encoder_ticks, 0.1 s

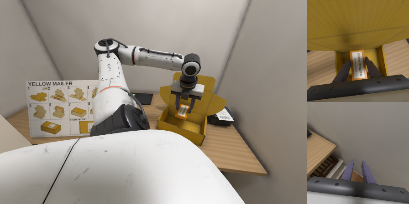R joints 127 16 -109 129 -106 71 -69, 425 -12 1003, 62 10 -78, 12 -99 -3, 30. L joints 34 114 -30 126 92 -80 79, 328 495 981, 17 25 -95, 81 -58 0, 55. Torso joints 325. Base. Head 80 33. Camera 86 88 1314, 15 83 -54, 98 -18 0
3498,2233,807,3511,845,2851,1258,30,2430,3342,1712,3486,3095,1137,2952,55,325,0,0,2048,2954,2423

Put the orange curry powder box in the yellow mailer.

3498,2233,808,3512,845,2851,1258,30,2413,3321,1655,3491,3035,1197,2957,45,325,0,0,2048,2953,2423
